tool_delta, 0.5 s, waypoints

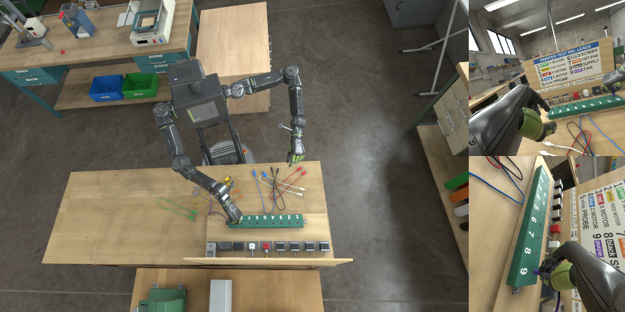R -217 1407 289, -29 87 -40, 86 5 -50, 0, tips 15 39 124, 24 50 125, 6 54 125, -10 43 56, -22 42 51. L 112 1263 561, -34 78 -52, -20 48 85, 13, tips 15 -27 125, 16 -67 126, 7 -43 74, -10 -40 66, -22 -39 59. Base. Camera 1492, -13 89 44, 99 15 0

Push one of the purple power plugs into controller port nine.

R507498515501500500500t503523490i497489496m500489494r500500500l500500500 L500500500500500500501t500500500i500500500m500500500l500500500 B500500500
